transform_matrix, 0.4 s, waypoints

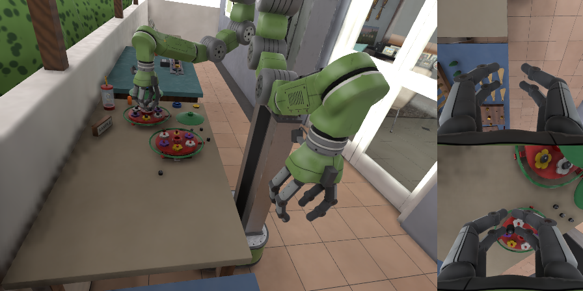R 460 8 178, 1 0 -100, -72 -69 0, 5, tips 19 -11 145, 18 10 145, -18 15 146, -18 -14 146. L 133 655 269, 0 0 -100, -100 3 0, 36, tips 18 26 146, 18 -26 146, -18 -26 146, -18 26 146. Base. Camera 390 944 611, -22 -81 -54, -97 18 13
right matrix: 0.692 -0.722 0.009 0.460 -0.722 -0.692 -0.002 0.008 0.008 -0.005 -1.000 0.178; gripper: 0.005; thumb: 0.019 -0.011 0.145; index: 0.018 0.010 0.145; middle: -0.018 0.015 0.146; ring: -0.018 -0.014 0.146
left matrix: -0.031 -1.000 -0.002 0.133 -1.000 0.031 -0.002 0.655 0.002 0.002 -1.000 0.269; gripper: 0.036; thumb: 0.018 0.026 0.146; index: 0.018 -0.026 0.146; middle: -0.018 -0.026 0.146; ring: -0.018 0.026 0.146
base: 0.000 0.000 0.000

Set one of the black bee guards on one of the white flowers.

right matrix: 0.692 -0.722 0.003 0.409 -0.722 -0.692 0.000 0.024 0.002 -0.002 -1.000 0.131; gripper: 0.000; thumb: 0.019 -0.003 0.141; index: 0.018 -0.002 0.139; middle: -0.018 -0.002 0.139; ring: -0.018 0.002 0.139
left matrix: -0.031 -1.000 0.000 0.134 -1.000 0.031 -0.001 0.655 0.001 0.000 -1.000 0.269; index: 0.018 -0.026 0.147; middle: -0.018 -0.026 0.147; ring: -0.018 0.026 0.147
